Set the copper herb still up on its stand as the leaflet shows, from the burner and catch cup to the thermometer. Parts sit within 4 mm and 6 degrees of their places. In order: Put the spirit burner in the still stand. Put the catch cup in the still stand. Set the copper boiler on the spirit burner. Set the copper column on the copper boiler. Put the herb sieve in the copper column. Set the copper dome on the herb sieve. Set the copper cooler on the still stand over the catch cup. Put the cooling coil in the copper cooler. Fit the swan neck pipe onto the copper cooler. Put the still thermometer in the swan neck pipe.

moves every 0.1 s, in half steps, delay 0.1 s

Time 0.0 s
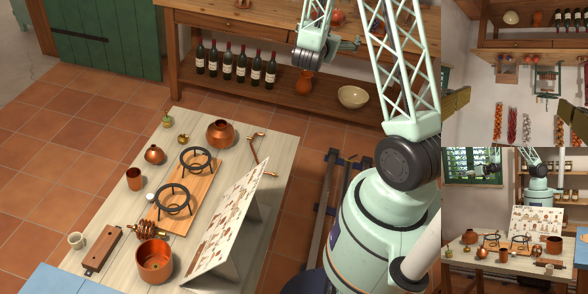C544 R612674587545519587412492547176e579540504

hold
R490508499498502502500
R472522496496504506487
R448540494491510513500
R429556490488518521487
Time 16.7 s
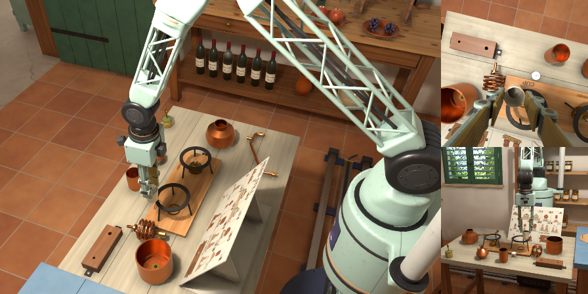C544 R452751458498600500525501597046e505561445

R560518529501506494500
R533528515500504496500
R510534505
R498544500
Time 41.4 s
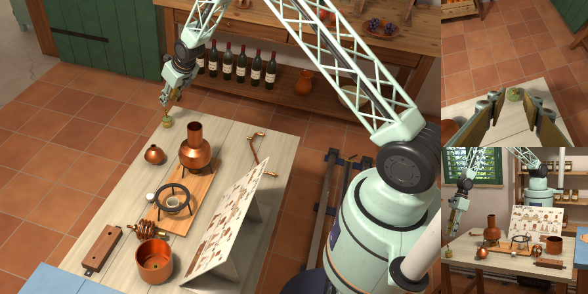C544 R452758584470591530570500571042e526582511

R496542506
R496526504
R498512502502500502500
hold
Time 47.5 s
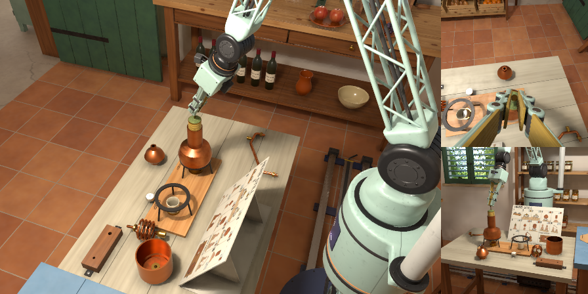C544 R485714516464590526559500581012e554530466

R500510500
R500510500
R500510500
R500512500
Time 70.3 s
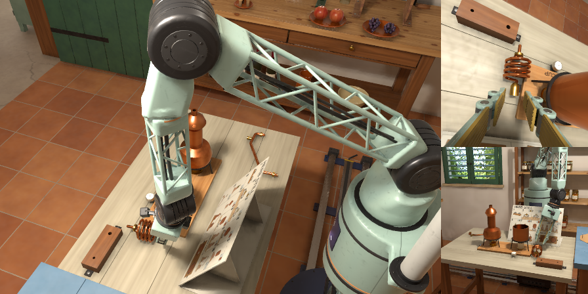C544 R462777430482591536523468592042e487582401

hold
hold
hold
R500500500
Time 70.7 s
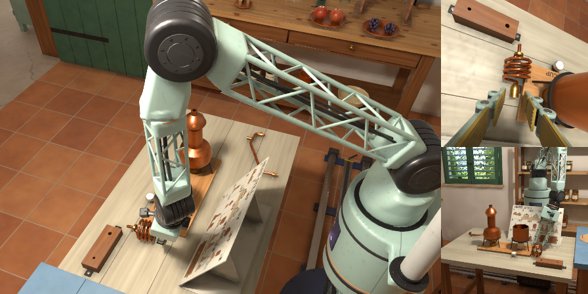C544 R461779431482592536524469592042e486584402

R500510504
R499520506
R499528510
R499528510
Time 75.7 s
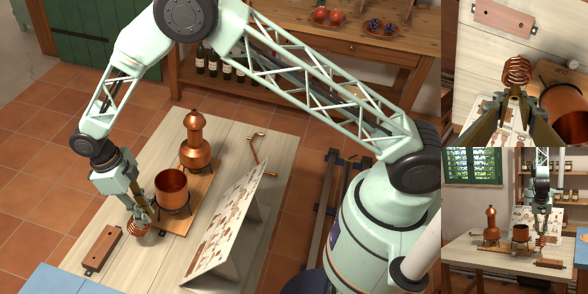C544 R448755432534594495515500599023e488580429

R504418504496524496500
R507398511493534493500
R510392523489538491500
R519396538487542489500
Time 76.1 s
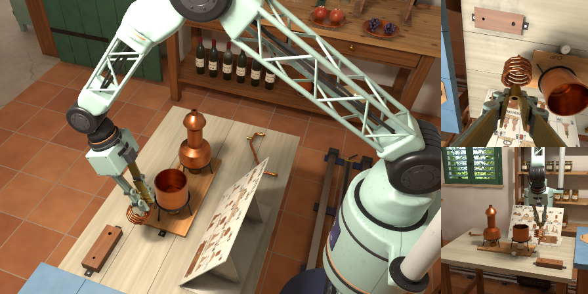C544 R449737433535593486534502594023e495571432

R526408552485544485500
R533420565485546483500
R538436577484546481500
R543448584482546480500
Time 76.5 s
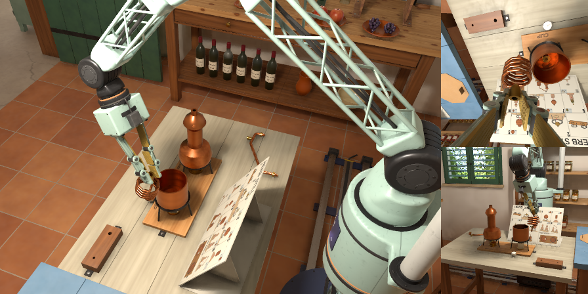C544 R455718445535587466563505577023e505562447

R543460586482544480500
R541472580482542480500
R531498559484532481500
R517520534485522483500
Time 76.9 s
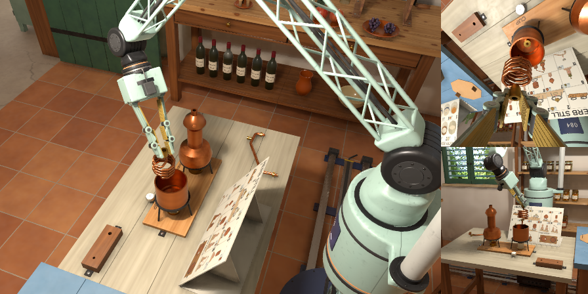C544 R464711462531577445585504553023e513562468

R505534512491510487500
R502538504497502494500
R500548500
R500558500
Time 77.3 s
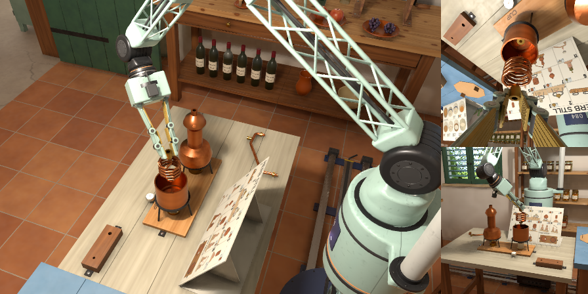C544 R465718465533571438589500547023e510572478

R500564500
R500562500
R500552500
R500538500
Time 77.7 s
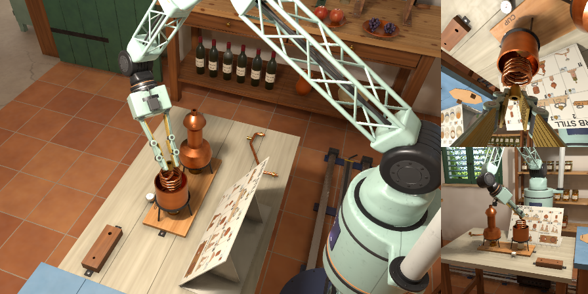C544 R465731465533571437588500547023e505580481

R500520500
hold
hold
R500498502
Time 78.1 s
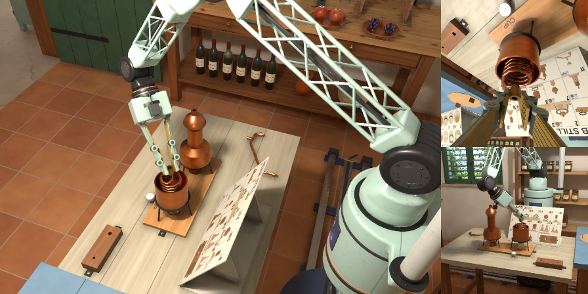C544 R465735465532571438589500546023e503583481

R500502502
R500504502
R500506502
R500508502
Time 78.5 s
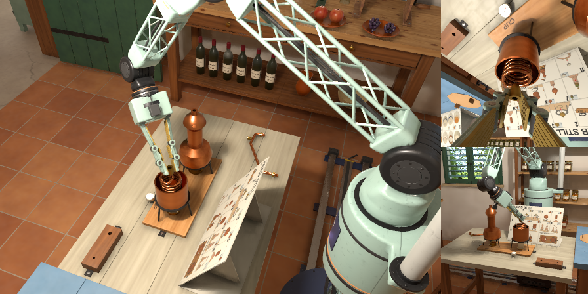C544 R465736465532571438589500547023e503583481

R500510500
R500510500
R500510500
R500510500
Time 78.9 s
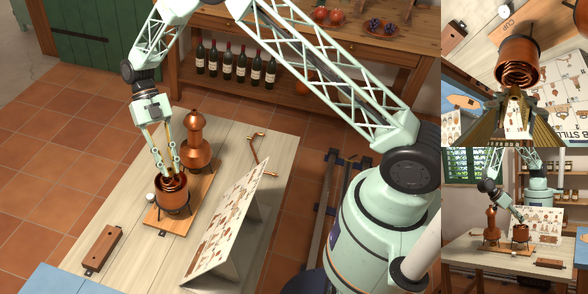C544 R465738465533571438589500547023e502585482

R500510500
R500510500
R500510500
R500510500
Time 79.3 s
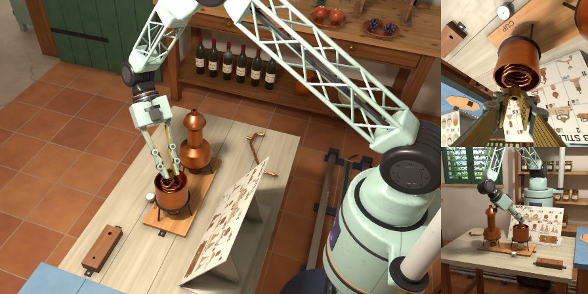C544 R465741465532571438589500547023e501587482

R500510500
R500510502
R500508502
R500506500500502500519
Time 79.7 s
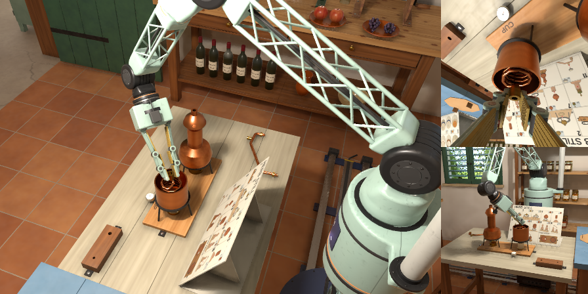C544 R465743465533571438588500547023e501588483

R500504500
R500502500500500500500
hold
hold
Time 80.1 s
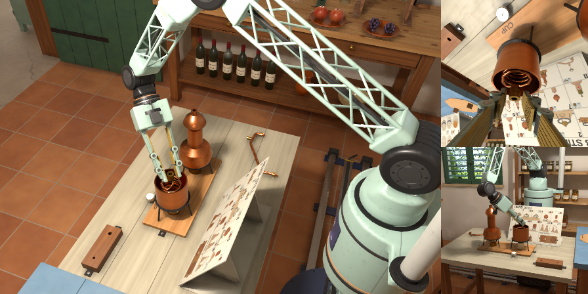C544 R465744465532571438589500546042e500589483

hold
hold
hold
R493484513
R486470527
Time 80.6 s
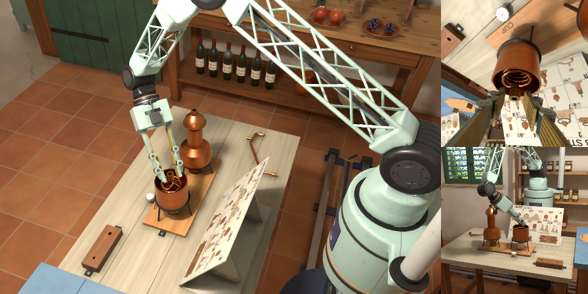C544 R465743465532571438589500546042e500589483

R485464531
R485472529
R485484535500500500500
R486494549502500502493
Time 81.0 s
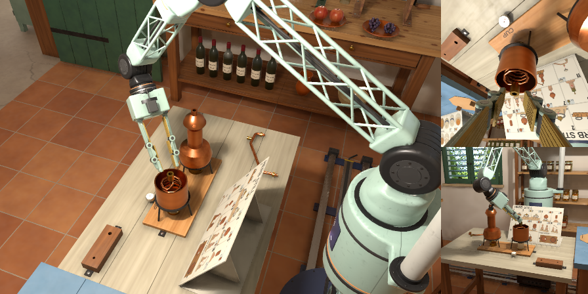C544 R462737472532572438589500546042e502587485

R484504575504498502500
R480508599506498504500
R481512611508498505500
R488514611508500505500
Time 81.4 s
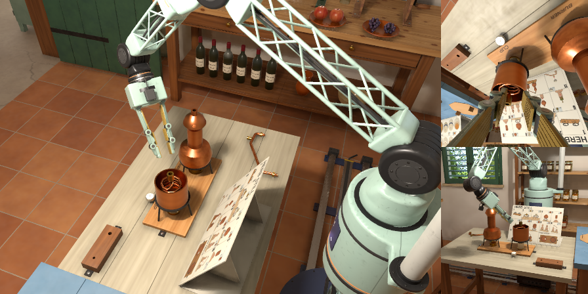C544 R458737489531574440588501547035e503592492

R497516610508500505500
R504520613508500505500
R515520612
R525522609504502502500
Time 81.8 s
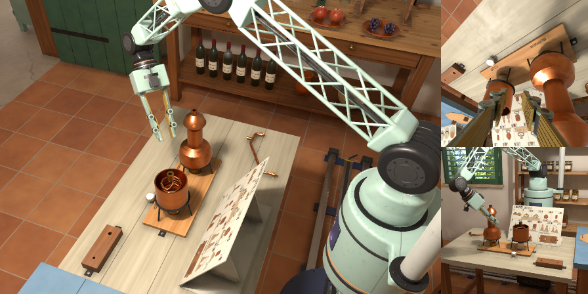C544 R458740513529577443588501547035e506601503

R537528602502502500500
R552532595498504498500
R565538582496506498500
R578542571492506495493
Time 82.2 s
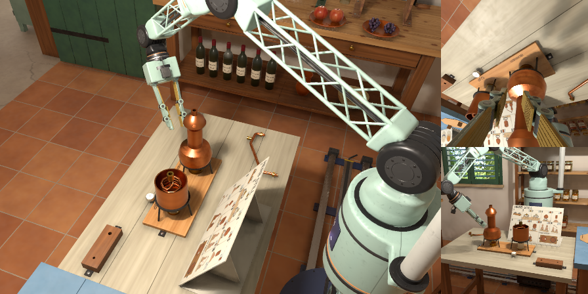C544 R466746534528576442589501545035e512611517

R588542556490506495500
R592546546489508493500
R599546535487508493500
R600548527487508493500
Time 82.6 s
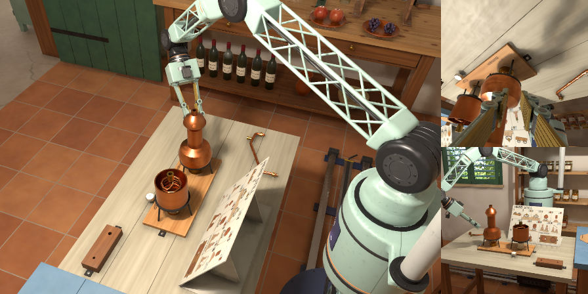C544 R485755546527570434592502539028e521621531

R601546519487508491500
R601544515487510491500
R601548513489510491500
R603548511489508493500
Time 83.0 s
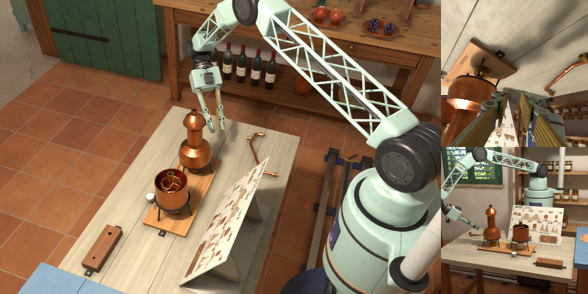C544 R507765550524561425595501531028e533630543

R602546507489508493500
R602546509491508491500
R600548507493508491500
R594546506493508493500
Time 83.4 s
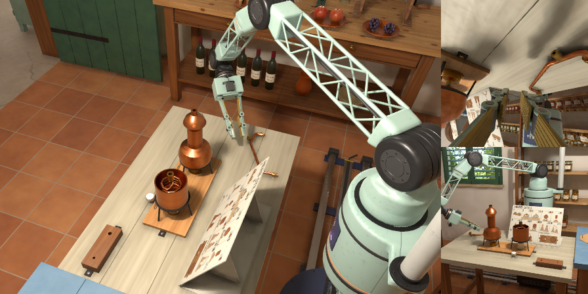C544 R529775552521553418597498524028e546639553

R576542504494506496500
R552534502498502496500
R528524496
R510518495
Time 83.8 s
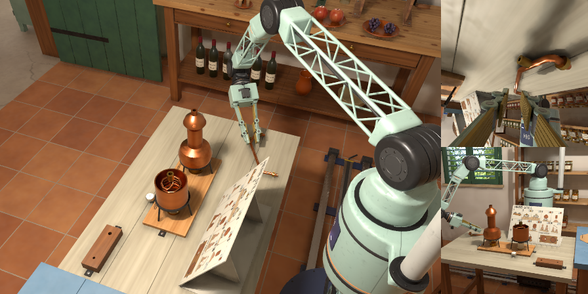C544 R543784552518549415598497519028e557646560

R502510498502498498500
hold
hold
hold
